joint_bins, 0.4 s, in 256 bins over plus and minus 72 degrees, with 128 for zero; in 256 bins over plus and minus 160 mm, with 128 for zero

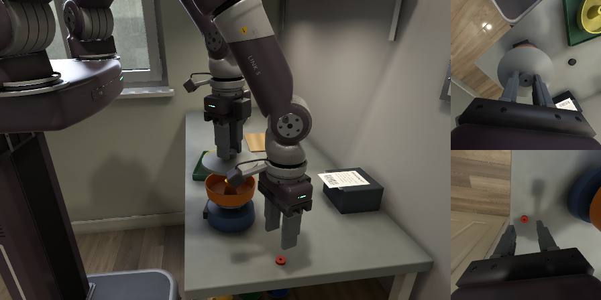R joints 14 53 32 67 0 28 -33, 493 -297 70, -1 0 -100, -34 94 0, 44. L joints -44 49 19 70 -1 43 0, 413 -153 181, 0 0 -100, 70 71 1, 30. Torso joints 756. Base. Camera 363 -721 437, 7 91 -41, 100 -8 -2

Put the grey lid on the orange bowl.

129 136 127 122 128 128 117 118 128 128 128 128 128 128 128 56 128 128 128 128
